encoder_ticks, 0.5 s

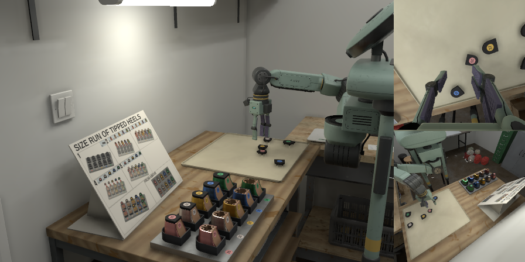R joints 91 111 -71 113 -63 98 47, 582 -195 957, 0 1 -100, -34 -94 -1, 54. Torso joints 580. Base. Camera 82 1337 1451, 44 -85 -29, -89 -46 -2
3082,3306,1239,3334,1333,3162,2588,54,580,0,0,2048

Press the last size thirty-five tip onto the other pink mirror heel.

3115,3277,1165,3335,1268,3114,2643,54,581,0,0,2048
